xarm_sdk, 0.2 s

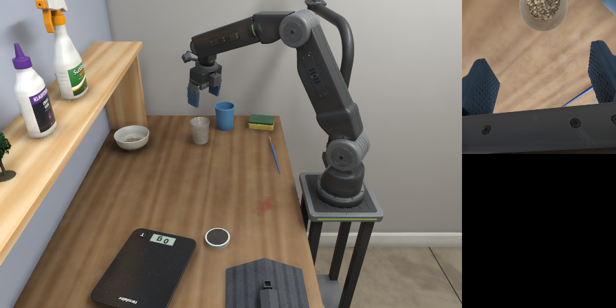R 385 -321 189, 12 -9 -99, -59 -81 1, 94. Camera 296 791 698, 0 -83 -55, -100 0 0
arm.set_servo_cartesian([385.4, -320.9, 188.5, 179.6, -8.6, -36.3])
arm.set_gripper_position(850)

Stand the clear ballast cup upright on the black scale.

arm.set_servo_cartesian([393.3, -335.6, 149.5, 179.8, -9.7, -39.8])
